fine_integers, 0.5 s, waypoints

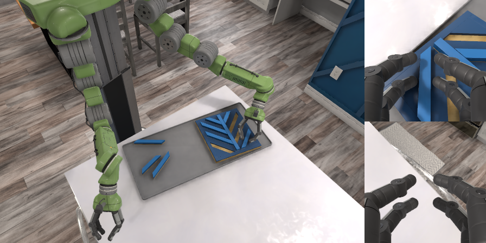R 534 -546 118, 43 -61 -67, -82 -57 0, 22, tips 18 -19 147, 18 19 147, -18 18 146, -18 -18 147. L 691 156 56, 21 -71 -67, -96 -28 0, 21, tips 18 19 146, 18 -19 147, -18 -19 146, -18 19 146. Base. Camera 893 -578 1108, -38 47 -80, 77 63 1
53381,-54607,11753,22803,-11843,10140,2156,1843,-1895,14666,1842,1862,14672,-1842,1839,14637,-1842,-1832,14662,69139,15640,5621,19975,-14968,8944,2131,1842,1867,14632,1842,-1864,14679,-1842,-1863,14622,-1842,1874,14643,0,0,0

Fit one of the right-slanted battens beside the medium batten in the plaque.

53387,-54596,11756,22809,-11851,10138,2211,1843,-1905,14701,1842,1891,14681,-1842,1913,14633,-1842,-1884,14637,67786,14558,7980,19975,-14967,8943,2115,1842,1869,14630,1842,-1855,14689,-1842,-1754,14621,-1842,1868,14593,-25,46,2
